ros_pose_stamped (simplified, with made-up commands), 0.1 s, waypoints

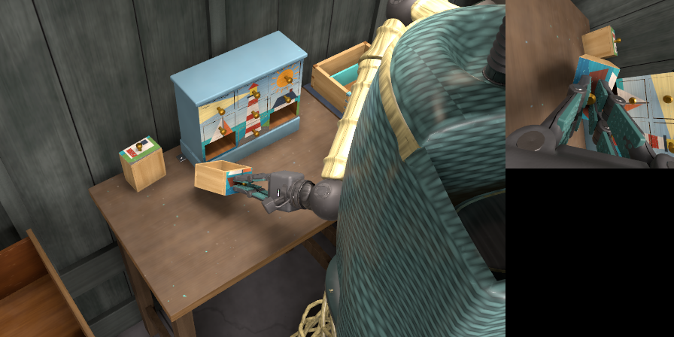R 390 251 916, 68 62 -39, 61 -17 77, 10. Camera -401 429 1899, 64 -16 -75, -23 -97 0
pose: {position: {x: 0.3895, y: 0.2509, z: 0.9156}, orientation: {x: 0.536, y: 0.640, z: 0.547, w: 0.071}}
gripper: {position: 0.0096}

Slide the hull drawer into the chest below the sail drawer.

pose: {position: {x: 0.4029, y: 0.2351, z: 0.8965}, orientation: {x: 0.462, y: 0.623, z: 0.581, w: 0.248}}
gripper: {position: 0.0000}
